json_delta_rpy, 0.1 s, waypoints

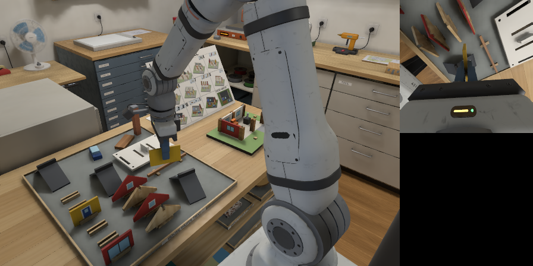R 482 -8 126, 0 1 -100, 93 -37 -1, 5. Base. Camera -56 345 585, 63 -57 -52, -67 -74 1

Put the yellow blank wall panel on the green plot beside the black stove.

{"arm": {"position": {"x": 12.8, "y": -104.2, "z": 6.3}, "rotation": {"roll": -0.5, "pitch": -0.2, "yaw": -11.7}, "grip": 0.00}, "base": {"forward": -1.0, "left": 0.0, "turn_left": 0.0}}
